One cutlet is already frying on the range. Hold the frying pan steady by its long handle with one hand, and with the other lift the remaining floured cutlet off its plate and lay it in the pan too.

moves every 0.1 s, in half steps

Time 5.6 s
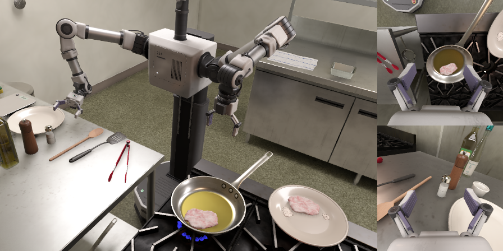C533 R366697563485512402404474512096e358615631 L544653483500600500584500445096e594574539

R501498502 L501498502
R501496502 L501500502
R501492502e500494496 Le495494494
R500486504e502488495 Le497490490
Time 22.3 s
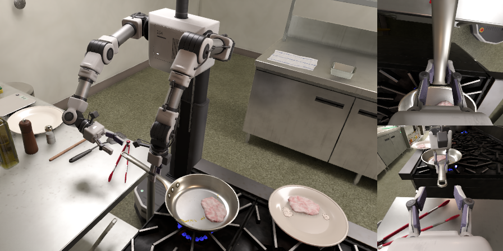C533 R442686491586528458456501410060e415619570 L484702469490599504544501590024e513584509

hold
hold
hold
hold
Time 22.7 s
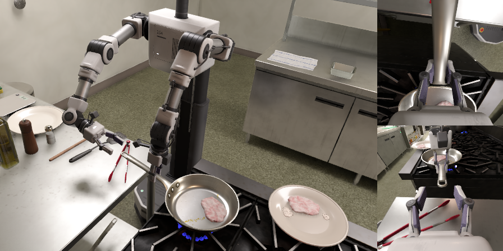C533 R442686491586528458456501410060e415619570 L484702469490599504544501590024e513584509

hold
hold
hold
hold
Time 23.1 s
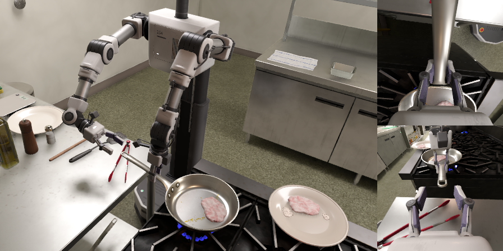C533 R442687491586528458456501410060e415619570 L484702469491599504544501590024e513584509

hold
hold
hold
hold
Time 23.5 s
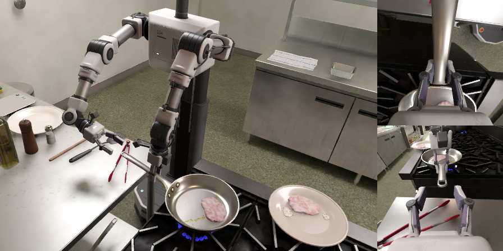C533 R442686491586528458456501410060e415619570 L484702469491599504544501590024e513584509

hold
hold
hold
hold
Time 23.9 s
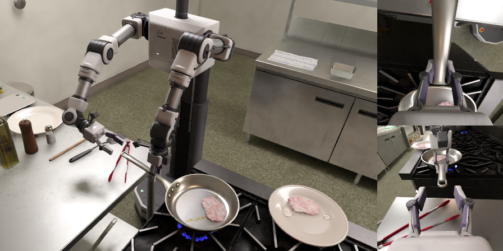C533 R442686491586528458456501410060e415619570 L484702469491599504544501590024e513584509

hold
hold
hold
hold
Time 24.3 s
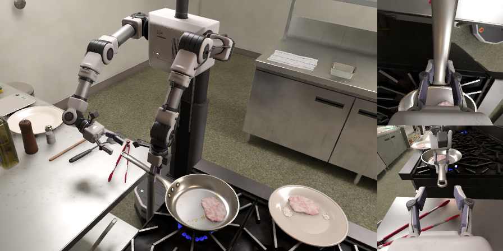C533 R442687491586528458456501410060e415619570 L484702469490599504544501590024e513584509

hold
hold
hold
hold
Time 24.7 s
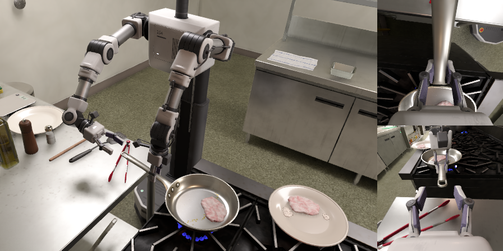C533 R442686491586528458456501410060e415619570 L484702469490599504544501590024e513584509

hold
hold
hold
hold
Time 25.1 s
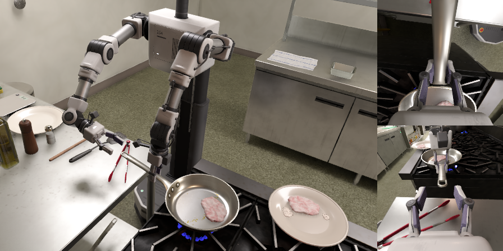C533 R442686491586528458456501410060e415619570 L484702469490599504544501590024e513584509

hold
hold
hold
hold
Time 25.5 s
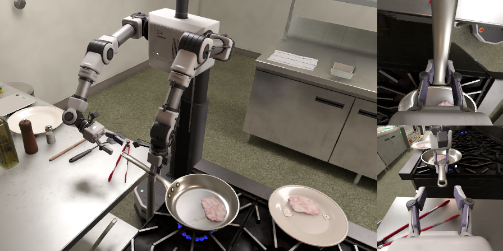C533 R442686491586528458456501410060e415619570 L484702469490599504544501590024e513584509

hold
hold
hold
hold
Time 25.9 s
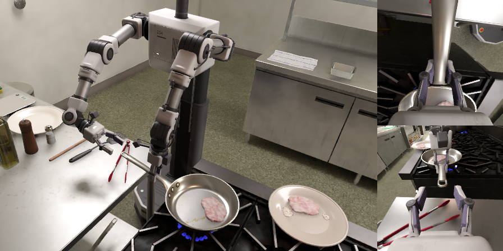C533 R442686491586528458456501410060e415619570 L484702469491599504544501590024e513584509

hold
hold
hold
hold
